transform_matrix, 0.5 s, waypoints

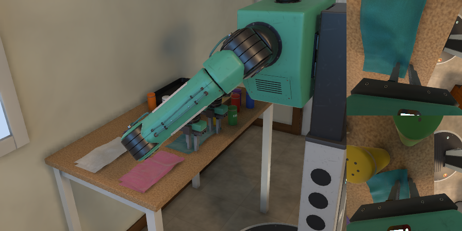R 382 -87 13, 1 0 -100, -100 0 -1, 24. L 385 85 14, 1 1 -100, -100 -1 -2, 24. Base. Camera -359 1152 779, 56 -71 -43, -81 -58 -8
right matrix: -0.004 -1.000 0.005 0.382 -1.000 0.004 0.000 -0.087 0.000 -0.005 -1.000 0.013; gripper: 0.024
left matrix: 0.007 -1.000 0.015 0.385 -1.000 -0.007 0.009 0.085 -0.009 -0.015 -1.000 0.014; gripper: 0.024
base: 0.000 0.000 0.000

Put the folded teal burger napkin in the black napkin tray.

right matrix: 0.004 -1.000 -0.001 0.386 -1.000 -0.004 0.002 -0.087 -0.002 0.001 -1.000 0.012; gripper: 0.015
left matrix: 0.007 -1.000 0.009 0.389 -1.000 -0.007 0.011 0.085 -0.011 -0.009 -1.000 0.014; gripper: 0.015
